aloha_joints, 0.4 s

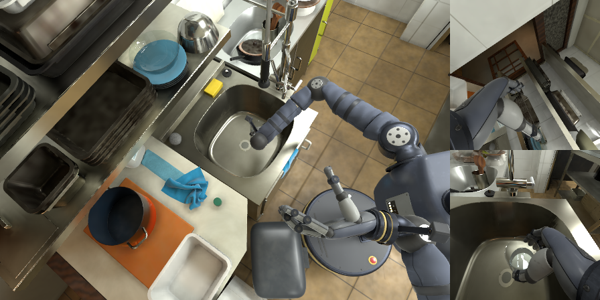R joints 67 64 -91 90 -122 102 18, 452 -527 829, 31 -40 -86, -91 -40 -14, 69, tips 16 7 125, 21 91 125, 4 91 125, -12 86 122, -27 87 110. L joints 140 26 -90 114 -139 66 7, 468 -72 1499, 48 -86 17, -87 -50 -4, 96, tips 15 12 123, 21 -106 124, 4 -106 125, -13 -107 122, -28 -104 102. Torso joints 686. Camera 596 14 2018, 3 -37 -93, -98 18 -10
[2.452, 0.450, -1.569, 1.983, -2.424, 1.147, 0.115, 1.00, 0.015, 0.012, 0.123, 0.021, -0.106, 0.124, 0.004, -0.106, 0.125, -0.013, -0.107, 0.122, -0.028, -0.104, 0.102, 1.167, 1.115, -1.583, 1.568, -2.125, 1.782, 0.312, 0.72, 0.016, 0.007, 0.125, 0.021, 0.091, 0.125, 0.004, 0.091, 0.125, -0.012, 0.086, 0.122, -0.027, 0.087, 0.110, 0.686]

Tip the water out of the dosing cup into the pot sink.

[2.453, 0.451, -1.569, 1.984, -2.423, 1.148, 0.115, 1.00, 0.015, 0.012, 0.123, 0.021, -0.106, 0.124, 0.004, -0.106, 0.125, -0.013, -0.107, 0.122, -0.028, -0.104, 0.102, 1.270, 1.077, -1.455, 1.653, -1.955, 1.921, 0.408, 0.57, 0.016, 0.032, 0.122, 0.021, 0.074, 0.125, 0.004, 0.084, 0.125, -0.012, 0.086, 0.122, -0.027, 0.087, 0.110, 0.686]
